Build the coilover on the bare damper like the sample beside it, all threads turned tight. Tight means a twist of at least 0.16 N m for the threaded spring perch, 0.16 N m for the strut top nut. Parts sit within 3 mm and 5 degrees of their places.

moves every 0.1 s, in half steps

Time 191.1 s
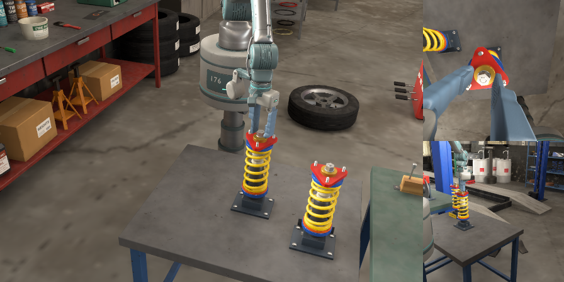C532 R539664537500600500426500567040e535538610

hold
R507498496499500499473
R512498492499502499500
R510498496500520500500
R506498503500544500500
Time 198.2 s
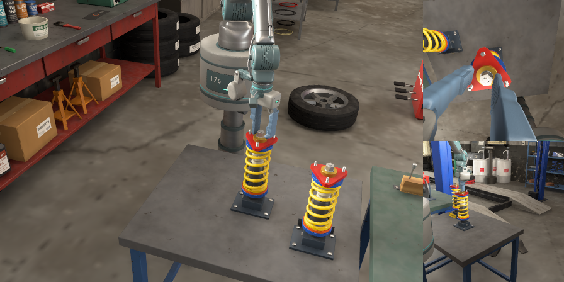C532 R541665536500600500427500568038e536538609

R506498503500544500500
R506498506500574500500
R506498505500596500500
R506498506498604499500
R507498504498606499500
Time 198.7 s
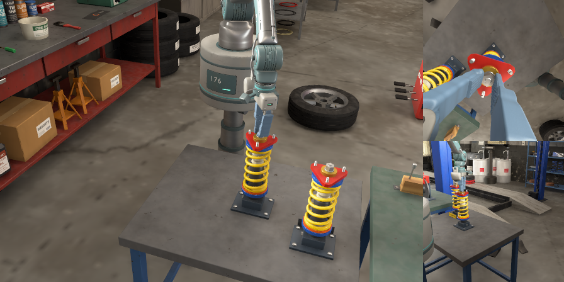C532 R543665537500600500489500599021e537538609

R508498501498608502500
R506498499500608502500
R506498498500606500500
R503498496498606501490
R502498496498606501500
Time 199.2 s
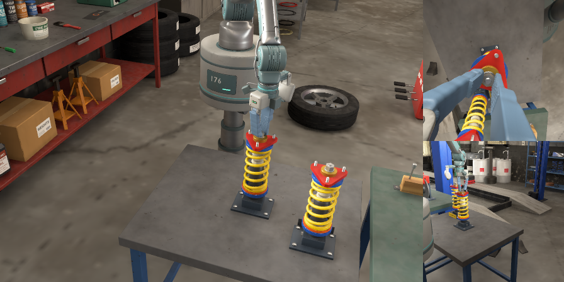C532 R545665536500600501578500562021e538539609

R499498494499606502500
R498498495499608502500
R495498495499608502500
R494498496500606502500
R492498497500606502500
